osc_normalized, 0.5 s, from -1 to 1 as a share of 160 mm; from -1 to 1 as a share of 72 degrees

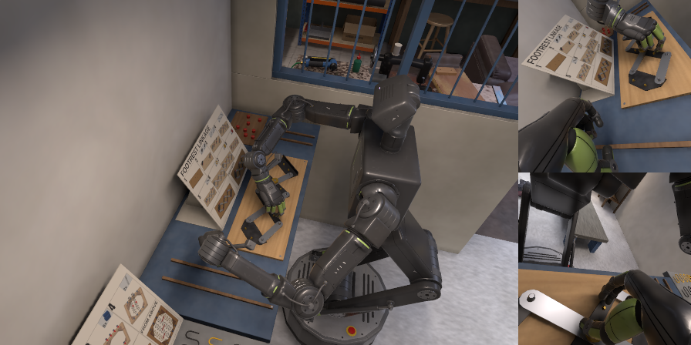R 358 40 837, -1 -1 -100, -79 61 0, 38, tips 34 18 124, 24 71 125, 7 71 125, -10 40 66, -21 40 59. L 488 338 921, 0 0 -100, -38 93 0, 18, tips 17 -24 106, 17 -70 108, 6 -43 74, -10 -40 66, -21 -39 60. Base. Camera 269 937 1950, 12 -69 -71, -98 -21 4

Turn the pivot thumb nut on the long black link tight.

[0.113, -0.189, -0.006, 0.000, 0.000, 0.000, 0.42, -0.076, 0.007, -0.014, 0.000, 0.000, 0.000, 0.000, 0.000, 0.000, 0.000, 0.000, 0.000, 0.000, 0.000, 0.000, 0.011, 0.007, -0.009, 0.001, 0.001, 0.000, 0.63, 0.000, 0.000, 0.000, 0.000, 0.000, 0.000, 0.000, 0.000, 0.000, 0.000, 0.000, 0.000, 0.000, 0.000, 0.000, 0.000, 0.002, 0.001]
